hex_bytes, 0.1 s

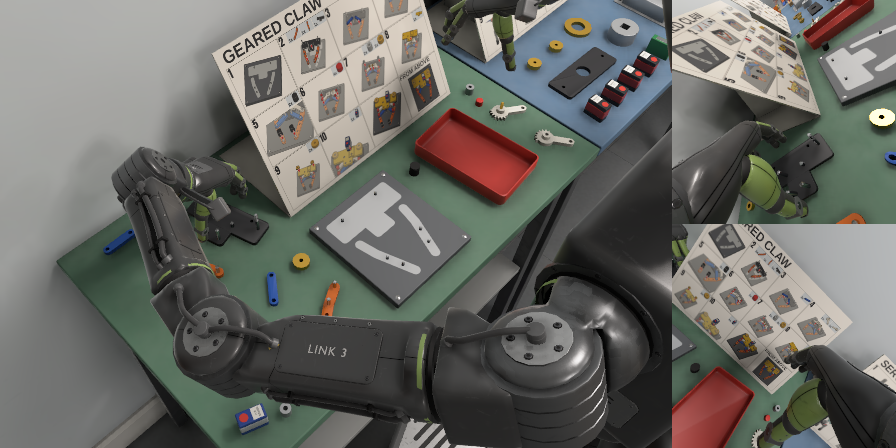R 238 733 857, 1 100 -1, -81 1 58, 96, tips 15 -12 123, 21 106 124, 4 106 125, -13 107 122, -28 104 102. L -185 875 629, 1 100 0, -48 0 -88, 86, tips 15 4 124, 24 -97 125, 6 -97 125, -10 -40 66, -21 -39 59. Base. Camera 915, 0 82 57, 100 0 0

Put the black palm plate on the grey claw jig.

8008008008008008000008008008008008008008008008008008008008008008007FA7FE8558008008001A6800800800800800800800800800800800800800800800800800800
